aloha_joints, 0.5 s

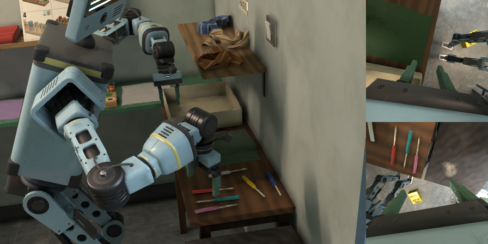R joints 60 70 -28 115 -96 103 5, 411 -402 169, -2 9 -100, 49 -87 -8, 110. L joints 128 56 -109 131 -83 62 -17, 376 163 180, 1 -31 -95, -100 -1 -1, 51. Torso joints 433. Base. Camera 254 -1623 994, 8 89 -45, 99 -13 -8
[2.238, 0.971, -1.895, 2.291, -1.449, 1.086, -0.301, 0.46, 1.041, 1.227, -0.488, 2.001, -1.675, 1.801, 0.095, 1.00, 0.433, 0.000, 0.000, 0.000]

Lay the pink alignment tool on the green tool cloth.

[2.238, 0.971, -1.895, 2.290, -1.449, 1.086, -0.301, 0.46, 1.118, 1.075, -0.675, 1.986, -1.844, 1.790, 0.519, 1.00, 0.433, 0.000, 0.000, 0.001]
